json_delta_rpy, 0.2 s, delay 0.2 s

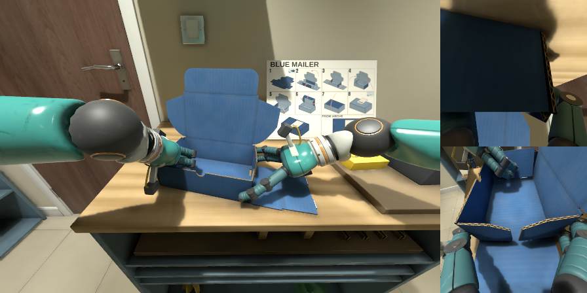R 474 -70 29, 18 83 -53, 97 -24 -5, 126, tips 0 -75 144, 12 89 138, -12 78 144. L 526 120 32, 70 -6 -72, 9 100 1, 23, tips 0 22 130, 12 -19 131, -12 -17 130. Base. Head 0 31. Camera 198 0 277, 85 0 -52, 0 -100 0

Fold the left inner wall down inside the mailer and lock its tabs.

{"right": {"position": {"x": -0.1, "y": 0.4, "z": 0.8}, "grip": 0.96, "thumb": {"thumb_x": 0.0, "thumb_y": 3.9, "thumb_z": 0.9}, "index": {"index_x": 0.0, "index_y": -2.5, "index_z": 0.7}, "middle": {"middle_x": 0.0, "middle_y": -4.3, "middle_z": 1.5}}, "left": {"grip": 0.17}}
